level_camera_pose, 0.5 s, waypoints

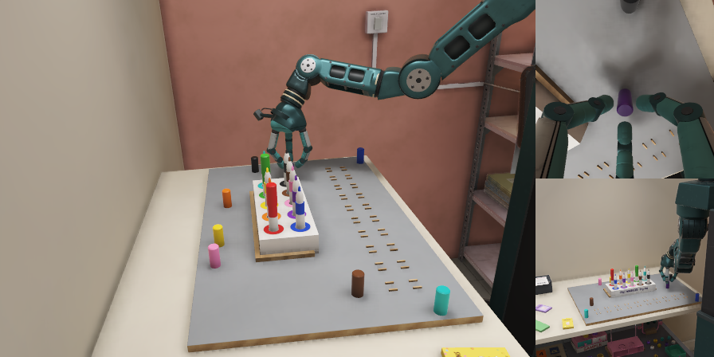R 36 431 1061, 0 100 0, 87 0 49, 31, tips 0 -24 152, 21 12 152, -21 12 152. Camera 498, -2 41 91, 100 6 0
R509608515500600500587500549031t500500500i500500500m500500500

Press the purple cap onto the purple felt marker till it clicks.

R509610515500600500587500549029t500503500i498499500m502499500
